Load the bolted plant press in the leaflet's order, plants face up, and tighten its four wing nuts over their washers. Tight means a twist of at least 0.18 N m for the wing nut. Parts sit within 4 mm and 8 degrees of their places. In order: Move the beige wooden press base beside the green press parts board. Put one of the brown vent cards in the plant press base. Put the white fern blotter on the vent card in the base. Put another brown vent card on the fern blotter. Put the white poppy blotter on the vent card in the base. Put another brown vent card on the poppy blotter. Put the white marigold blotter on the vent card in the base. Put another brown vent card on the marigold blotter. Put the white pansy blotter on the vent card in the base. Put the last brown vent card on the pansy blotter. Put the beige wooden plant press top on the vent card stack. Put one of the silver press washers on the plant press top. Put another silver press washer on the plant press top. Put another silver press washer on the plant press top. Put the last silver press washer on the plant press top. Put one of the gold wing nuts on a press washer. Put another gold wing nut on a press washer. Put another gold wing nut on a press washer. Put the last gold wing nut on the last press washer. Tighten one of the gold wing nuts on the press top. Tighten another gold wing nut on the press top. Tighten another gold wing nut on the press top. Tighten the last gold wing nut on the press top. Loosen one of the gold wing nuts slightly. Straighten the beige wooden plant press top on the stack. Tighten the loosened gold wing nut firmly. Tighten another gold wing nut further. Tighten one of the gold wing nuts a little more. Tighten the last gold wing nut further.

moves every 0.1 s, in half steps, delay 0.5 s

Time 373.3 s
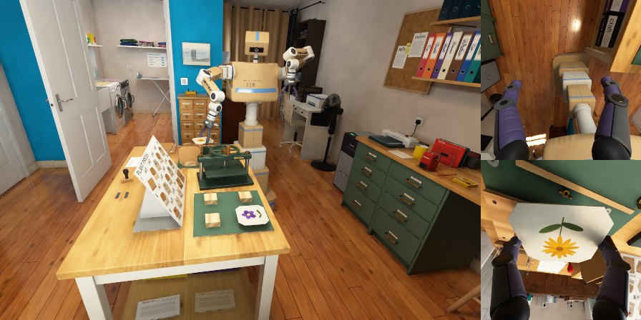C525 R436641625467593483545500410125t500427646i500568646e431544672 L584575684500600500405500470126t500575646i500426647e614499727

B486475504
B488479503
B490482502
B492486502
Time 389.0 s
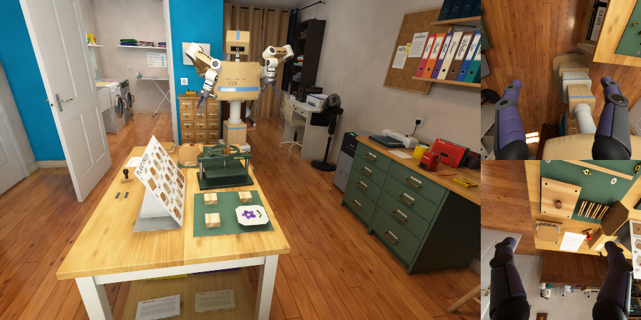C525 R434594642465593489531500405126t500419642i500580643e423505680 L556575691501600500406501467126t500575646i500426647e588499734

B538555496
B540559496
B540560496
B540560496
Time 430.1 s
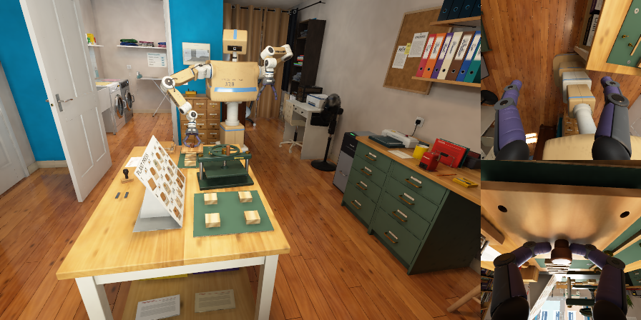C525 R419662640507586450599500515023t500479630i500519631e372559681 L550575678500600500406500466126t500575646i500426647e581499721

R439428486t500509495i500484491
R417428486500498500500t500510495i500485492
R403440488t500511494i500484491
R396452494500496500500t500513494i500482491
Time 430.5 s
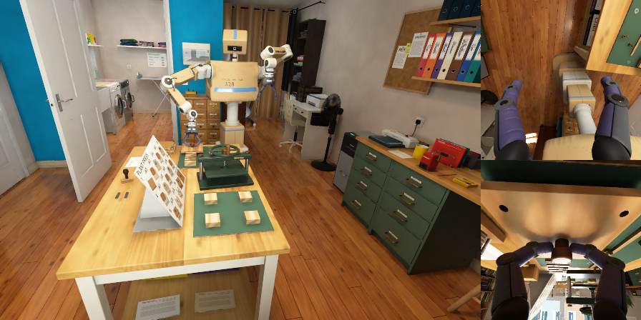C525 R418660640507586450599500515021t500481630i500519631e369557682 L550575678500600500406500466126t500575646i500426647e581499721

R395466498500496500500i500482490
R390474500500496500500
R400488502
R413498506
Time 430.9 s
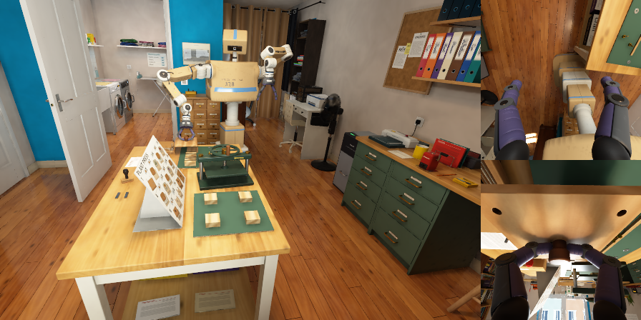C525 R407648637507586450599500515017t500481629i500515629e361548690 L550575678500600500406500466126t500575646i500426647e581499721

R434508508
R456512506
R476510505
R491504505
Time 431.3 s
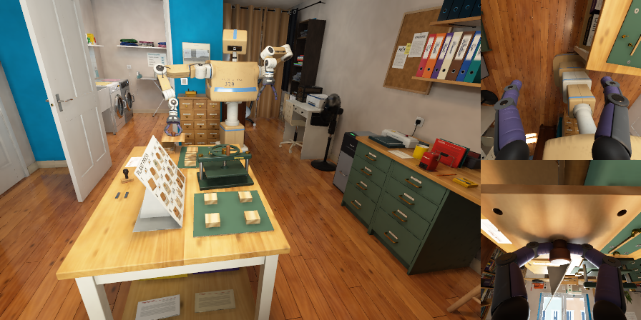C525 R385641636509587451598500518016t500482629i500515630e354541704 L550575678500600500406500466126t500575646i500426647e581499721

R498498504
hold
hold
hold
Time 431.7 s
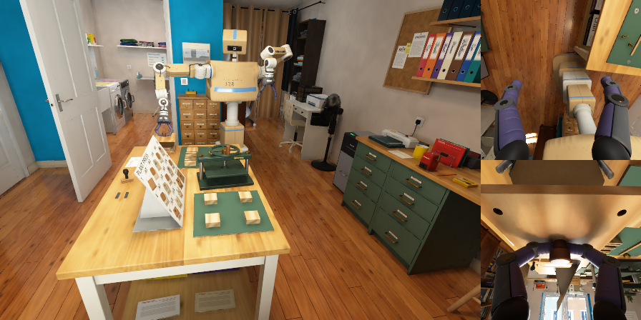C525 R371643637510587451598500519016t500482629i500515630e352539707 L550575678500600500406500466126t500575646i500426647e581499721

hold
R502500512498500499500
R501506518499502497500
R498512521499502497500
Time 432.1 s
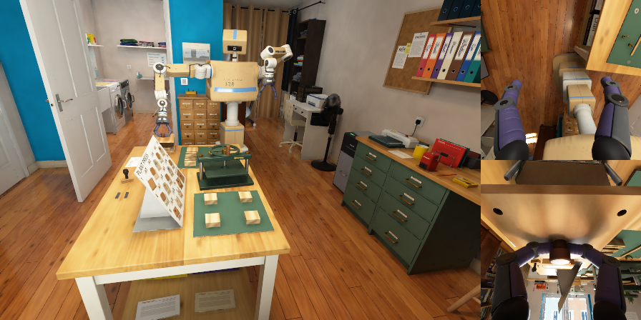C525 R369644637509587451598500518016t500482629i500515630e353539707 L550575678500600500406500466126t500575646i500426647e581499721

R499514517497502497500
R500514511
R501512507
R502508505
R501504503
hold
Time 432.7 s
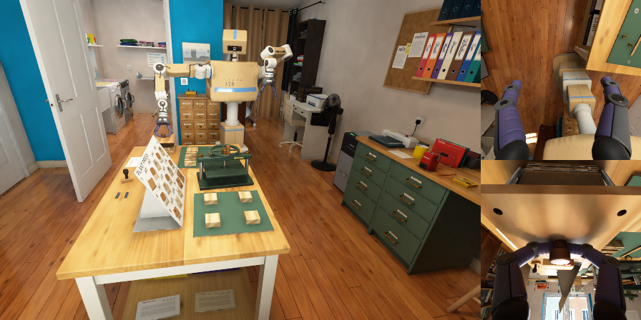C525 R369646639510586450598499517016t500482629i500515630e353539707 L550575678500600500406500466126t500575646i500426647e581499721

R501496503
hold
hold
hold
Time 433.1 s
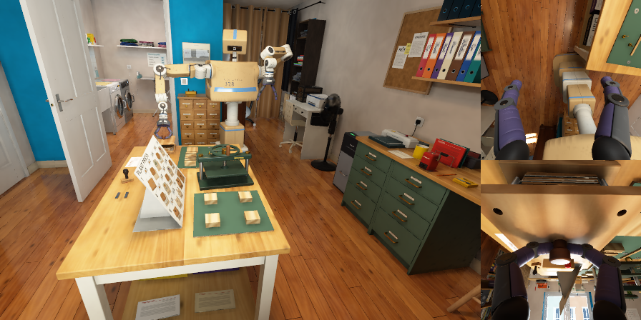C525 R369649641511585449599498517016t500482629i500515630e353541705 L550575678500600500406500466126t500575646i500426647e581499721

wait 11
R501502503
R501510503
R501518503
R503522503t500509495i500485492
R501514503t500503499i500494498
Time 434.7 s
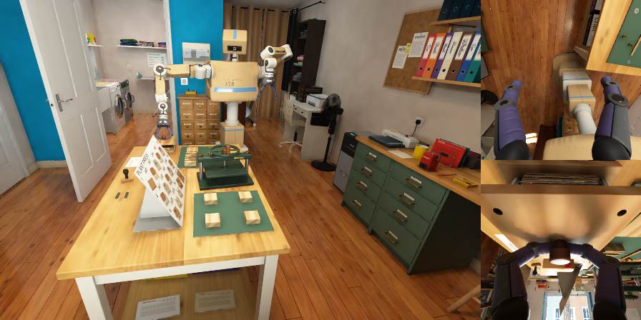C525 R369650640511585449599498517016t500482629i500515630e353541705 L550575678500600500406500466126t500575646i500426647e581499721

R501508503t500499500i500501500
Rt500497500i500503500
Rt500495499i500505499
R503494503t500488500i500513499
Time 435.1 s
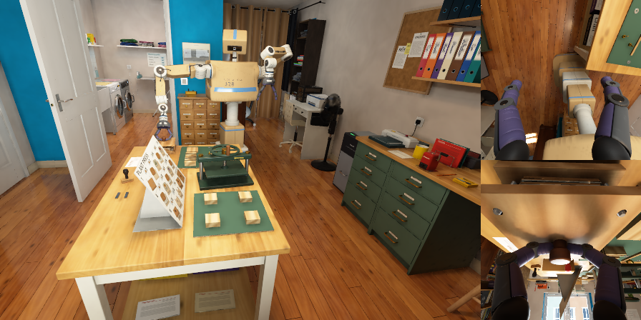C525 R369653640511585449599498517016t500482629i500515630e354543703 L550575678500600500406500466126t500575646i500426647e581499721

R503488503t500489501i500511500
R503472503t500496501i500507501
R508456506501496503500t500501500i500496500
R539448511506484507500t500509500i500495500
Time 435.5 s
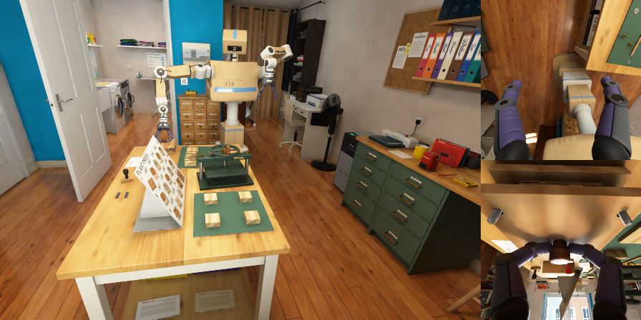C525 R369655640511585449599498517023t500478630i500518630e355544701 L550575678500600500406500466126t500575646i500426647e581499721

R570452518511472509500i500495500
R597468522516460513500t500503499i500499500
R610484526519452517500t500503498i500495498
R614500527520450519500t500507496i500488494
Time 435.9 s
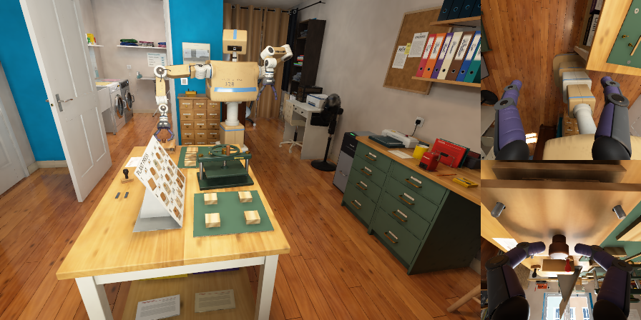C525 R369652641510585449599498517042t500469630i500528631e354543703 L550575678500600500406500466126t500575646i500426647e581499721

R616508528520450519500t500503500i500498500
R613514529521450517500t500501500i500497500e547534411
R615520530521450517500t500504499i500493498
R615524530520452519500t500500501i500503502
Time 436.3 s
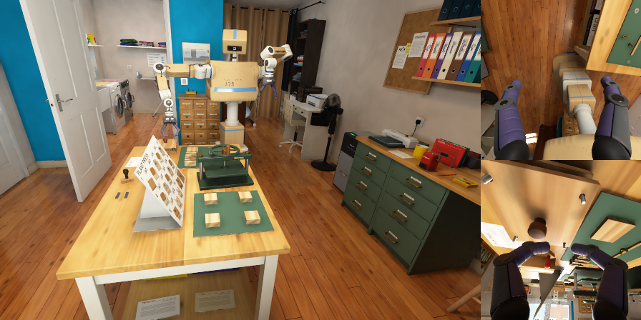C525 R387644645514591461591504542030t500476630i500522630e353540704 L550575678500600500406500466126t500575646i500426647e581499721

R614530532518454518500
R613532531517458516500t500497502i500507503
R608536531515460515500e626538415
R600538530514466512500
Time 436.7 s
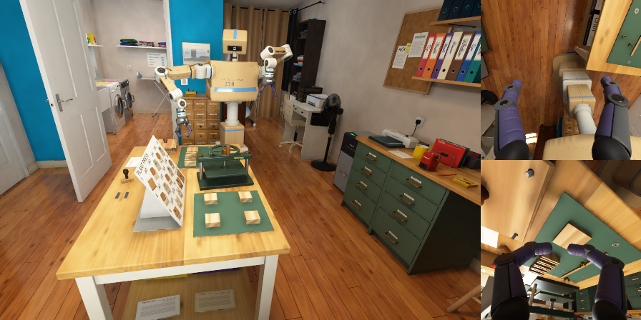C525 R409647651513597478570507571018t500481628i500515628e362546688 L550575678500600500406500466126t500575646i500426647e581499721

R585536524511474511500
R564532522508482507500
R545522516505488504500
R524512510
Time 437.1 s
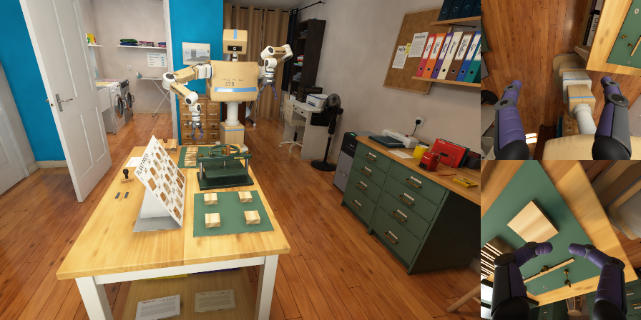C525 R429654656506599492548504588024t500479630i500520630e377553673 L550575678500600500406500466126t500575646i500426647e581499721

R509502504500498500500
R503500503
R501498503
hold
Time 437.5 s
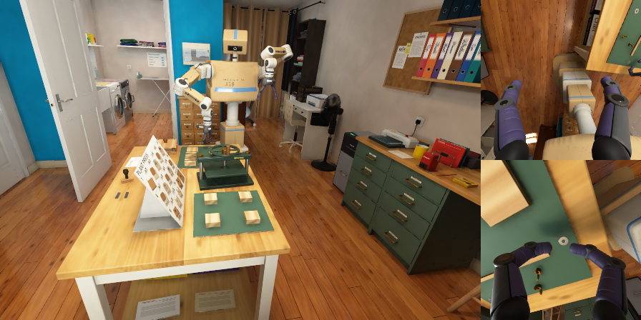C525 R445662661500600500532500595025t500479630i500520630e399560663 L550575678500600500406500466126t500575646i500426647e581499721

hold
R500504500
R498512499
R496522498
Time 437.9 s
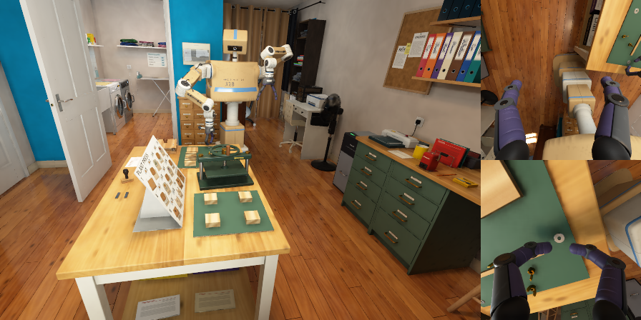C525 R447663662500600500530500595025t500479630i500520630e403562663 L550575678500600500406500466126t500575646i500426647e581499721

R497526501
R499522502
R501514503t500506500i500495500
hold
Rt500505500i500495500
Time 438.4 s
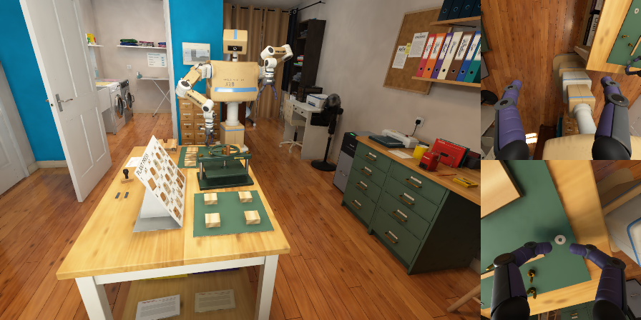C525 R447666661500600500530500595025t500479630i500520630e403563663 L550575678500600500406500466126t500575646i500426647e581499721

Rt500503500i500495500
Ri500495500
Rt500499499i500498499
R499500502t500501498i500495497
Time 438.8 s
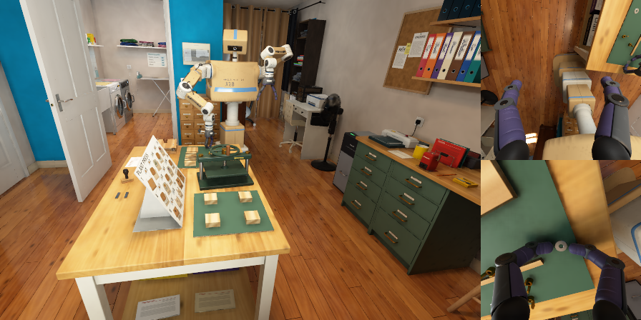C525 R447669661500600500530500595019t500482630i500518630e404565664 L550575678500600500406500466126t500575646i500426647e581499721

hold
Rt500504499i500495498
hold
Rt500503499
hold
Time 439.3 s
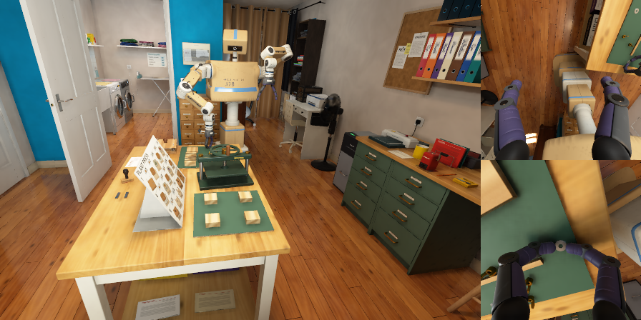C525 R447669661500600500530500595014t500484630i500515631e404565664 L550575678500600500406500466126t500575646i500426647e581499721

R501498503
R499492502
R494484500
R467472486498504499500
R434462475498508499500
R409458465497512497500
R393454456498514495500e411452528
R386456456498518495500e414452536
R385454455496522494500
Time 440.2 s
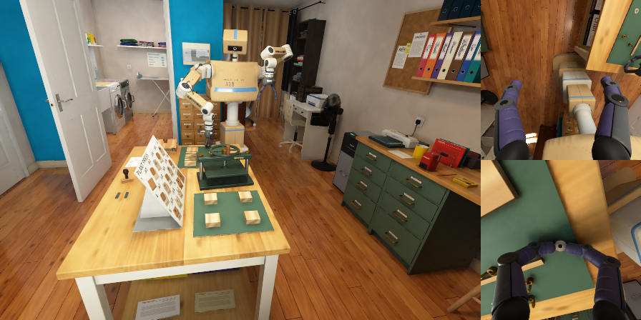C525 R446668660500600500530500595014t500484630i500514631e401563664 L550575678500600500406500466126t500575646i500426647e581499721

R385458455495524496500
R389460454495524496500
R385462455494526493500
R384462457494530493500
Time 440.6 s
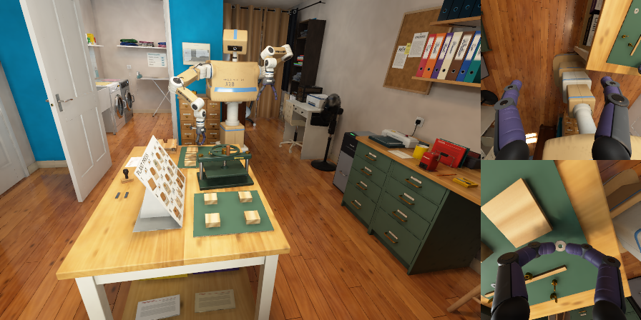C525 R429661654502600498537501593014t500484630i500514630e387557668 L550575678500600500406500466126t500575646i500426647e581499721

R384464457494532493500
R388466456494532493500
R389470459492532493500
R395474461492532493500
